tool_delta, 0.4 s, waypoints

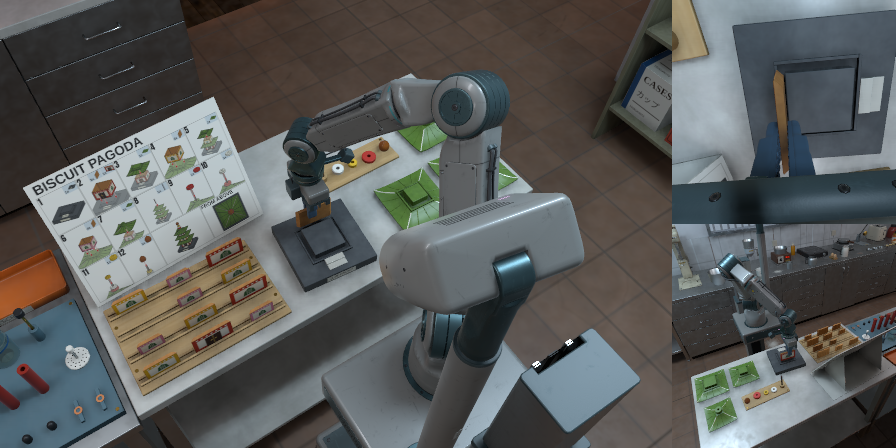R -67 1107 818, 0 100 0, 46 0 -89, 7. Base. Camera 1195, -1 82 58, 100 1 0

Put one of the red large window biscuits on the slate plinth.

R500501516500500500501 B500500500
